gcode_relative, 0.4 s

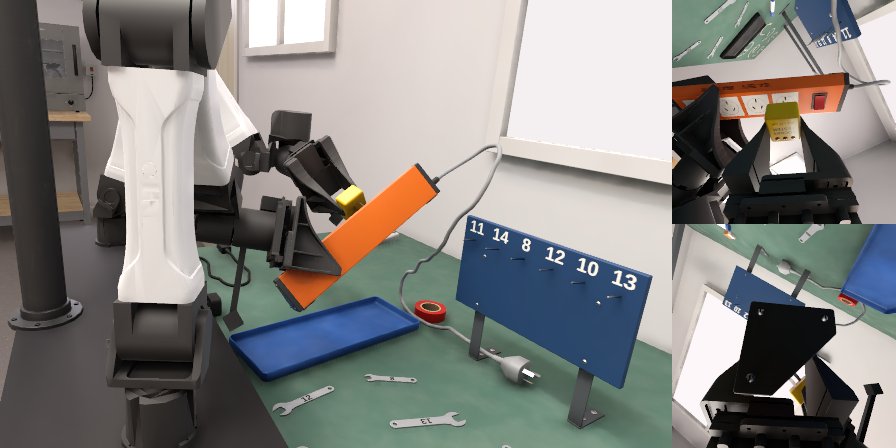R 320 -132 165, 94 -32 -15, 23 89 -40, 58. L 394 -55 245, 5 -100 -2, 83 3 55, 39. Camera 11 -703 424, 47 84 -28, 88 -47 6

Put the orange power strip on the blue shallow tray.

T1 G91 G1 X0.0 Y0.0 Z0.0 A0.0 B0.0 C0.0 S47.4
T2 G91 G1 X1.0 Y-10.0 Z2.2 A-0.7 B-0.6 C0.3 S34.3
